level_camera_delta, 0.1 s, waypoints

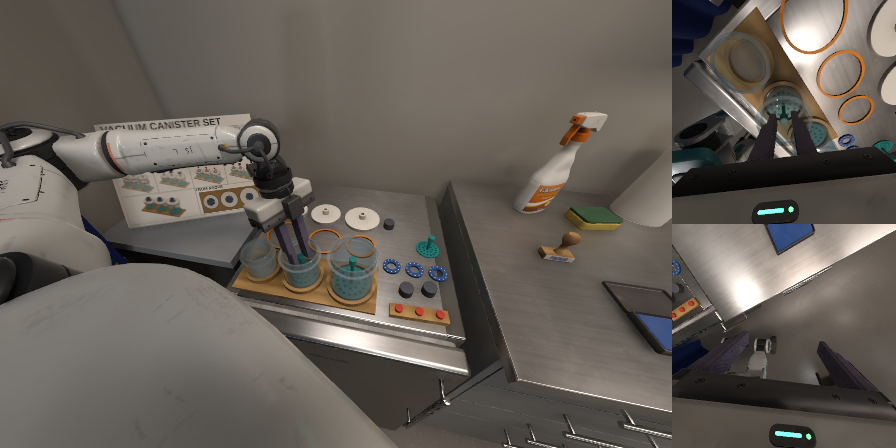R 442 234 -25, 0 100 0, 69 0 -72, 128. L -82 397 330, 16 98 -13, 63 0 78, 26. Base. Head 40 42. Camera 479, 0 67 74, 100 0 0

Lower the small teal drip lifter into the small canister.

R501499500 L500480500500499500501 B500500500 E495500
